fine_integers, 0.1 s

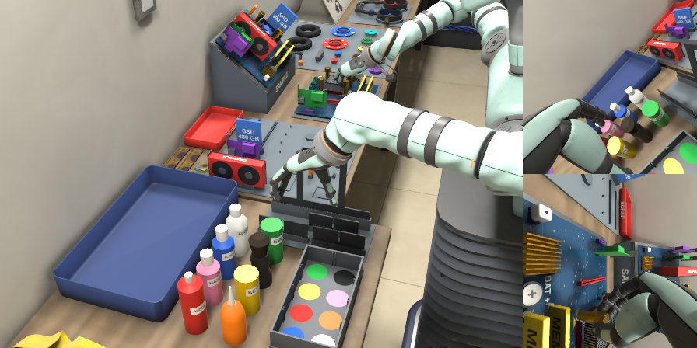R 524 -381 64, 26 -52 -81, 90 44 0, 12, tips 13 25 104, 21 49 106, 5 50 106. L 425 407 234, -6 0 -100, -100 -1 6, 81, tips 13 10 103, 18 -89 104, 3 -90 105. Base. Camera 216 1151 841, 30 -76 -58, -94 -34 -4
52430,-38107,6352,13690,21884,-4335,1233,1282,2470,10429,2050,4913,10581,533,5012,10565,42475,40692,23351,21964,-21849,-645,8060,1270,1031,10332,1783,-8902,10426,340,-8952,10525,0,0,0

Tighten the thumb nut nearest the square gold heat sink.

52373,-38144,6309,13790,21839,-4375,0,1682,5870,8729,1650,3213,9781,434,3212,9565,42429,40682,23381,21968,-21853,-644,8060,1269,1031,10332,1784,-8902,10426,340,-8952,10525,-1,-3,2
